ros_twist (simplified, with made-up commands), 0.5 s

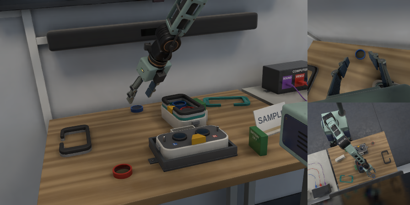R 700 336 73, 56 29 -78, 47 -88 1, 74. Camera -322 452 409, 93 -15 -34, -18 -98 -7

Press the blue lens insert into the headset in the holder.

twist: {linear: {x: 0.040, y: 0.017, z: -0.058}, angular: {x: 0.01, y: -0.02, z: 0.18}}
gripper: {position: 0.074}
